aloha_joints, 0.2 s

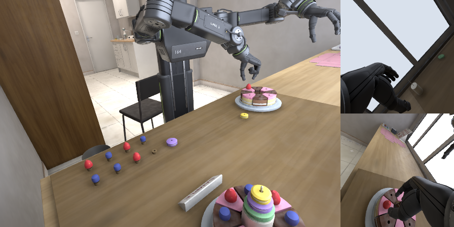R joints 105 6 -113 105 83 -31 32, 387 153 120, -6 2 -100, 26 97 0, 17, tips 13 19 104, 13 60 105, 6 37 62, -8 34 53, -18 33 48. L joints 95 80 -84 122 51 -59 55, 543 331 271, 37 2 -93, -93 -5 -37, 60, tips 13 -3 105, 17 -76 105, 4 -75 105, -10 -76 102, -23 -77 91. Torso joints 683. Base. Camera 1001 -426 369, -85 28 -44, 36 93 -11
[1.652, 1.390, -1.463, 2.123, 0.888, -1.028, 0.967, 0.74, 0.013, -0.003, 0.105, 0.017, -0.076, 0.105, 0.004, -0.075, 0.105, -0.010, -0.076, 0.102, -0.023, -0.077, 0.091, 1.830, 0.111, -1.977, 1.836, 1.444, -0.533, 0.556, 0.21, 0.013, 0.019, 0.104, 0.013, 0.060, 0.105, 0.006, 0.037, 0.062, -0.008, 0.034, 0.053, -0.018, 0.033, 0.048, 0.683, 0.000, 0.000, 0.000]

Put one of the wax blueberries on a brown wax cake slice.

[1.651, 1.389, -1.464, 2.124, 0.885, -1.029, 0.970, 0.74, 0.013, -0.003, 0.105, 0.017, -0.076, 0.105, 0.004, -0.075, 0.105, -0.010, -0.076, 0.102, -0.023, -0.077, 0.091, 1.868, 0.268, -1.989, 1.939, 1.516, -0.532, 0.442, 0.24, 0.013, 0.017, 0.104, 0.013, 0.061, 0.105, 0.006, 0.037, 0.062, -0.008, 0.034, 0.054, -0.018, 0.033, 0.049, 0.684, 0.000, 0.000, 0.000]
